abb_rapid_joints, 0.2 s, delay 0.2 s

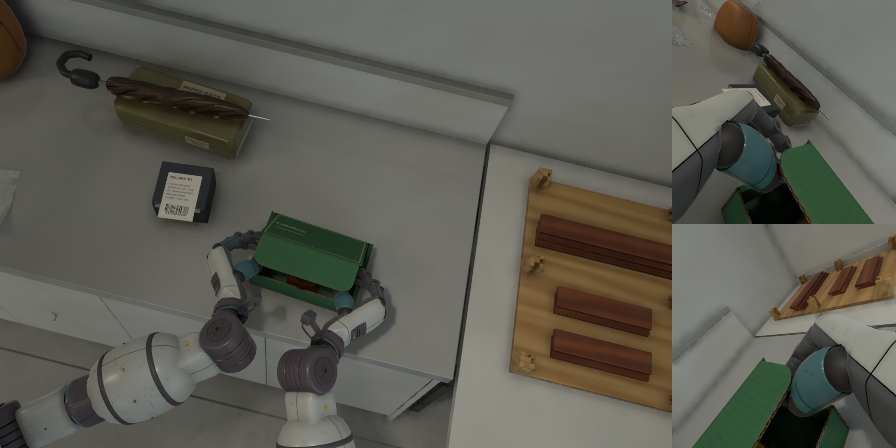R joints 6 18 -18 117 -32 -59 125, 653 -207 130, 82 33 -46, 36 -93 -2, 1, tips 26 48 153, 24 73 155, 6 67 154. L joints 23 15 -48 109 -40 -80 141, 656 4 131, 81 -34 -47, -37 -93 3, 2, tips 23 -47 154, 32 -71 155, 6 -68 154. Torso joints 560. Base. Camera 178 -191 1342, 43 4 -90, 29 -95 9
T_ROB_R: MoveAbsJ [6.5,18.2,-18.4,116.8,-31.5,-59.2,124.5], vmax, fine, tool0;
T_ROB_R: g_MoveTo 1.2;
T_ROB_R: Set_thumb [26.1,48.4,153.0];
T_ROB_R: Set_index [24.0,72.7,154.7];
T_ROB_R: Set_middle [5.8,67.3,153.6];
T_ROB_L: MoveAbsJ [23.5,15.5,-48.2,109.2,-39.9,-80.1,140.6], vmax, fine, tool0;
T_ROB_L: g_MoveTo 2.0;
T_ROB_L: Set_thumb [23.1,-46.9,153.8];
T_ROB_L: Set_index [32.1,-70.7,155.4];
T_ROB_L: Set_middle [5.6,-67.9,153.6];
Set_torso [560.3];
Set_base [0.0,0.0,0.0];

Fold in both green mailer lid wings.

T_ROB_R: MoveAbsJ [6.5,18.5,-18.5,116.8,-30.9,-58.7,124.3], vmax, fine, tool0;
T_ROB_R: g_MoveTo 19.9;
T_ROB_R: Set_thumb [23.5,37.7,152.7];
T_ROB_R: Set_index [26.1,83.4,154.1];
T_ROB_R: Set_middle [5.7,78.6,154.3];
T_ROB_L: MoveAbsJ [23.5,15.6,-48.3,109.3,-39.6,-79.8,140.4], vmax, fine, tool0;
T_ROB_L: g_MoveTo 20.3;
T_ROB_L: Set_thumb [22.0,-36.7,153.0];
T_ROB_L: Set_index [30.6,-81.1,154.0];
T_ROB_L: Set_middle [5.6,-79.1,153.8];
